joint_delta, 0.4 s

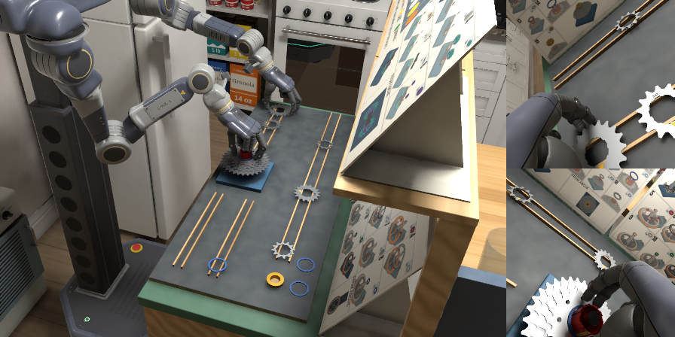R joints -72 22 39 106 -32 -88 21, 435 7 91, 1 -1 -100, 100 0 1, 47, tips 15 15 124, 24 77 125, 6 77 125, -10 42 57, -22 41 53. L joints 96 60 -105 104 46 -48 19, 438 364 28, 1 0 -100, -100 0 -1, 73, tips 15 -3 124, 24 -91 125, 6 -90 125, -10 -40 67, -21 -39 59. Torso joints 662. Base. Camera 780 -1077 899, -23 76 -61, 95 30 3

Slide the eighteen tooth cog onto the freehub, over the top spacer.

R504508498504497493493501t500500500i500501500m500501500r500499505l500499505 L500504504505504495501481t500487500i499506500m500507500r500500495l501500496 B500500500
